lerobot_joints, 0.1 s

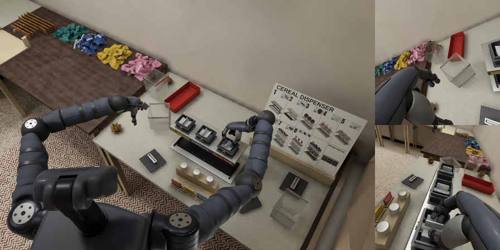R joints 60 40 -34 42 94 -96 -53, 591 -359 223, -33 26 -91, 58 81 2, 16, tips 15 31 124, 24 62 125, 7 62 125, -10 41 61, -22 40 55. L joints 94 25 -95 86 61 -69 66, 651 69 308, 0 1 -100, -100 3 0, 77, tips 15 -1 124, 24 -92 126, 6 -93 126, -10 -40 66, -22 -39 59. Torso joints 735. Base. Camera -195 -320 1337, 61 11 -78, 12 -99 -5
{"right_j1.pos": 60.2, "right_j2.pos": 40.1, "right_j3.pos": -34.4, "right_j4.pos": 42.4, "right_j5.pos": 93.8, "right_j6.pos": -95.8, "right_j7.pos": -52.7, "right_grip.pos": 17, "right_thumb_x.pos": 15.2, "right_thumb_y.pos": 30.9, "right_thumb_z.pos": 124.1, "right_index_x.pos": 24.2, "right_index_y.pos": 62.2, "right_index_z.pos": 125.2, "right_middle_x.pos": 6.7, "right_middle_y.pos": 62.0, "right_middle_z.pos": 124.7, "right_ring_x.pos": -9.8, "right_ring_y.pos": 41.5, "right_ring_z.pos": 60.6, "right_little_x.pos": -21.9, "right_little_y.pos": 40.1, "right_little_z.pos": 55.0, "left_j1.pos": 94.5, "left_j2.pos": 25.1, "left_j3.pos": -95.1, "left_j4.pos": 85.9, "left_j5.pos": 60.6, "left_j6.pos": -69.4, "left_j7.pos": 65.6, "left_grip.pos": 80, "left_thumb_x.pos": 14.9, "left_thumb_y.pos": -1.0, "left_thumb_z.pos": 124.5, "left_index_x.pos": 23.7, "left_index_y.pos": -92.2, "left_index_z.pos": 125.6, "left_middle_x.pos": 6.4, "left_middle_y.pos": -92.9, "left_middle_z.pos": 125.5, "left_ring_x.pos": -9.7, "left_ring_y.pos": -40.1, "left_ring_z.pos": 65.7, "left_little_x.pos": -21.5, "left_little_y.pos": -39.3, "left_little_z.pos": 59.4, "t1.pos": 734.6, "forward.pos": 0.0, "left.pos": 0.0, "turn_left.pos": 0.0}

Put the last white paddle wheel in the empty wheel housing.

{"right_j1.pos": 61.3, "right_j2.pos": 40.9, "right_j3.pos": -33.9, "right_j4.pos": 44.3, "right_j5.pos": 94.0, "right_j6.pos": -97.3, "right_j7.pos": -50.4, "right_grip.pos": 52, "right_thumb_x.pos": 15.2, "right_thumb_y.pos": 11.9, "right_thumb_z.pos": 124.1, "right_index_x.pos": 24.2, "right_index_y.pos": 81.2, "right_index_z.pos": 125.2, "right_middle_x.pos": 5.7, "right_middle_y.pos": 86.0, "right_middle_z.pos": 124.7, "right_ring_x.pos": -9.8, "right_ring_y.pos": 40.5, "right_ring_z.pos": 64.6, "right_little_x.pos": -21.1, "right_little_y.pos": 38.9, "right_little_z.pos": 57.6, "left_j1.pos": 94.5, "left_j2.pos": 25.1, "left_j3.pos": -95.1, "left_j4.pos": 86.0, "left_j5.pos": 60.6, "left_j6.pos": -69.4, "left_j7.pos": 65.7, "left_grip.pos": 80, "left_thumb_x.pos": 14.9, "left_thumb_y.pos": -1.1, "left_thumb_z.pos": 124.5, "left_index_x.pos": 23.8, "left_index_y.pos": -92.0, "left_index_z.pos": 125.6, "left_middle_x.pos": 6.4, "left_middle_y.pos": -92.7, "left_middle_z.pos": 125.5, "left_ring_x.pos": -9.8, "left_ring_y.pos": -40.7, "left_ring_z.pos": 64.9, "left_little_x.pos": -21.3, "left_little_y.pos": -39.2, "left_little_z.pos": 58.8, "t1.pos": 734.6, "forward.pos": 0.0, "left.pos": 0.0, "turn_left.pos": 0.0}
